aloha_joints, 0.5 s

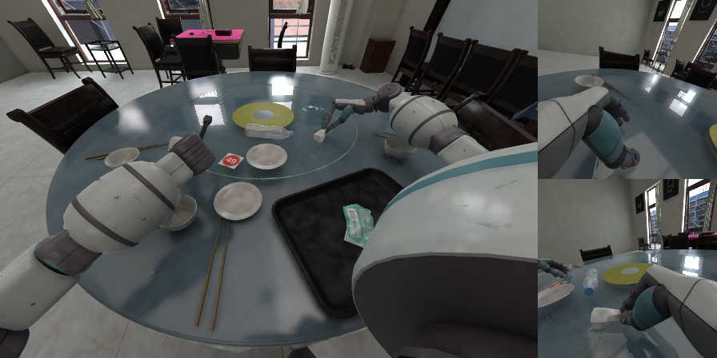R joints 5 63 47 74 124 -71 -26, 524 -775 63, 22 65 -73, 97 -9 21, 0, tips 21 48 154, 30 63 155, 7 61 154. L joints 102 6 -80 95 13 -79 129, 795 -304 63, 35 -62 -70, -89 -46 -4, 62, tips 21 -17 154, 30 -99 155, 6 -99 154. Torso joints 279. Camera 230 -60 480, 46 -52 -71, -75 -66 0
[1.783, 0.106, -1.398, 1.662, 0.218, -1.373, 2.256, 0.52, 0.021, -0.017, 0.154, 0.030, -0.099, 0.155, 0.006, -0.099, 0.154, 0.082, 1.103, 0.825, 1.296, 2.165, -1.246, -0.463, 0.00, 0.021, 0.048, 0.154, 0.030, 0.063, 0.155, 0.007, 0.061, 0.154, 0.279]

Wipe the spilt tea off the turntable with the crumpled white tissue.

[1.776, 0.105, -1.396, 1.652, 0.229, -1.365, 2.258, 0.53, 0.021, -0.017, 0.153, 0.030, -0.099, 0.155, 0.004, -0.100, 0.155, 0.199, 1.207, 0.707, 1.182, 2.211, -1.250, -0.477, 0.00, 0.025, 0.083, 0.139, 0.028, 0.039, 0.144, 0.007, 0.053, 0.149, 0.280]
